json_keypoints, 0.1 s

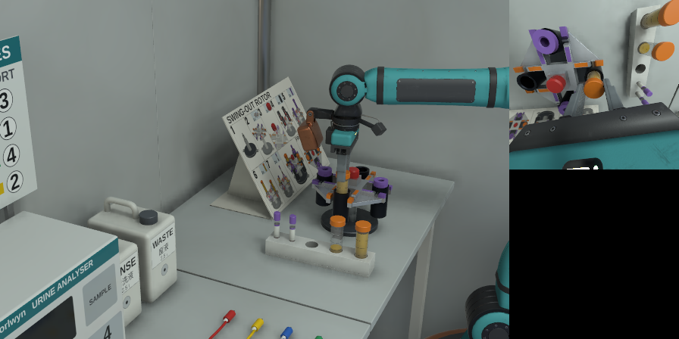R 440 155 1013, 0 0 -100, -26 97 0, 34. Camera -252 1646 1730, 49 -77 -40, -84 -54 1
{"arm": {"points": [440.4, 155.4, 1132.6, 446.9, 129.5, 1012.6, 433.1, 181.3, 1012.6]}}

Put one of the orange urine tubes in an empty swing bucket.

{"arm": {"points": [439.1, 155.0, 1118.9, 445.4, 133.1, 998.9, 433.7, 177.3, 999.0]}}
